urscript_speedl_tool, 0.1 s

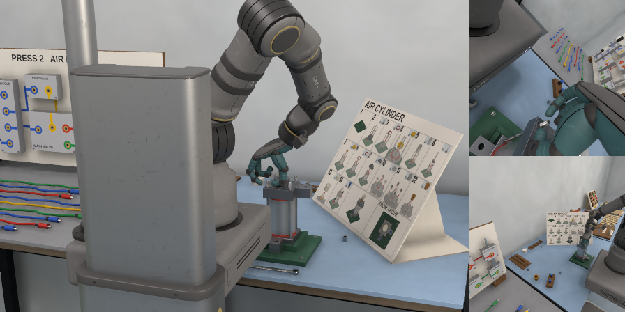R 60 467 1394, 0 100 0, -90 0 44, 11, tips 14 23 90, 14 56 92, 6 37 62. Base. Camera 1414, -1 27 96, 100 2 0

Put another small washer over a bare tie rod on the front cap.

speedl(in_tool([0.002, 0.001, -0.179, 0.00, 0.00, 0.00]), a=5)
rq_move(218)
set_thumb([0.000, 0.000, 0.000])
set_index([0.000, 0.000, 0.000])
set_middle([0.000, 0.000, 0.000])
set_base([0.000, 0.000, 0.00])
